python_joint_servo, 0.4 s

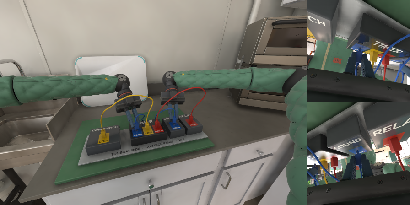R joints 116 60 -113 114 -31 101 73, 545 -278 91, -73 25 -63, -33 -95 0, 15. L joints 103 22 -97 102 -28 88 86, 558 -103 91, -76 -14 -64, 18 -98 0, 15. Torso joints 508. Camera 148 -35 389, 84 -31 -44, -34 -94 0
right.servo_j([2.030, 1.042, -1.976, 1.993, -0.536, 1.771, 1.276])
right.gripper.move(0.015)
left.servo_j([1.805, 0.381, -1.697, 1.777, -0.491, 1.532, 1.493])
left.gripper.move(0.015)
torso.move(0.508)

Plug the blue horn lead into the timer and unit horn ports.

right.servo_j([2.014, 1.044, -1.979, 1.996, -0.553, 1.757, 1.267])
right.gripper.move(0.000)
left.servo_j([1.796, 0.382, -1.706, 1.780, -0.511, 1.521, 1.487])
left.gripper.move(0.000)
torso.move(0.507)
